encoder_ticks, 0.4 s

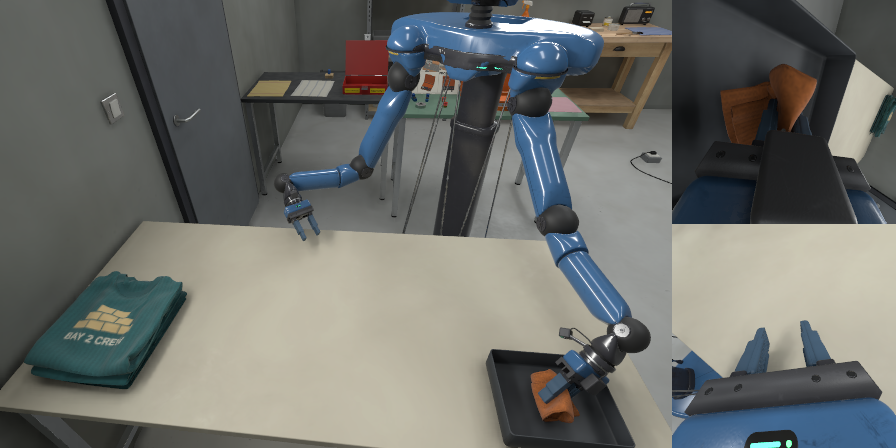R joints 29 20 78 59 -104 90, 553 -268 57, 26 81 -53, 95 -30 0, 45. L joints 45 45 39 41 -76 -13, 628 571 38, 58 -32 -75, 43 -66 61, 20. Torso joints 597. Base. Camera 1264 481 907, -59 -52 -62, -64 76 -3
2382,2270,2935,2716,868,3073,45,2566,2565,2494,2514,1189,1896,20,597,0,0,2048

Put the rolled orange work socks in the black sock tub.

2382,2270,2935,2716,868,3073,45,2566,2564,2499,2512,1185,1899,60,597,0,0,2048
